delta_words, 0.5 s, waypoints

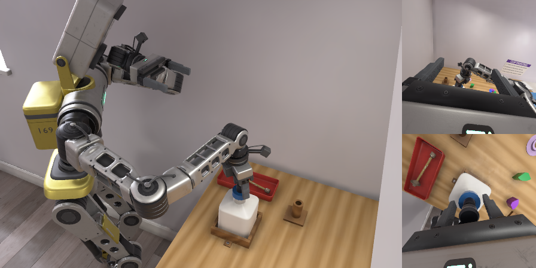R 126 831 804, 16 99 2, 30 -3 -95, 61. L -73 518 929, 86 7 -50, -50 -3 -86, 110. Base. Camera 1020, 0 61 79, 100 0 0

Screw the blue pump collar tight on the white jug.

R left 2 down 18 near 1 tipnear 2 ccw 9 tipleft 9 L right 0 B500500500
